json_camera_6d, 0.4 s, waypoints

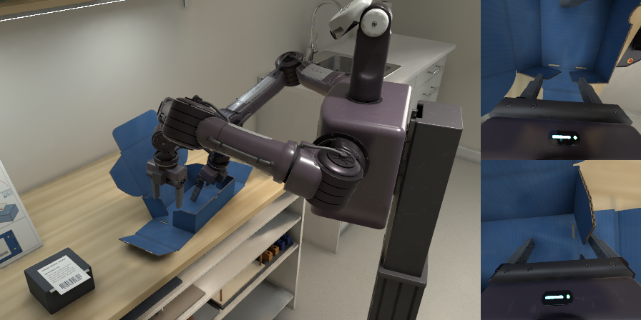R -123 98 1520, -37 69 62, 48 -43 77, 110. L -214 115 1327, -6 85 52, 87 30 -39, 72. Base. Camera 850, 1 -87 -49
{"right": {"position": [-0.123, 0.098, 1.520], "rotation": [-0.792, -0.586, 0.174, 0.483, -0.426, 0.765], "gripper": 0.110}, "left": {"position": [-0.214, 0.115, 1.327], "rotation": [0.490, -0.428, 0.759, 0.870, 0.298, -0.394], "gripper": 0.072}, "base": [0.000, 0.000, 0.000]}

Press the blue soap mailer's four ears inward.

{"right": {"position": [-0.120, 0.109, 1.528], "rotation": [-0.778, -0.602, 0.178, 0.498, -0.420, 0.758], "gripper": 0.110}, "left": {"position": [-0.213, 0.128, 1.330], "rotation": [0.493, -0.424, 0.760, 0.870, 0.254, -0.423], "gripper": 0.090}, "base": [0.000, 0.000, 0.000]}
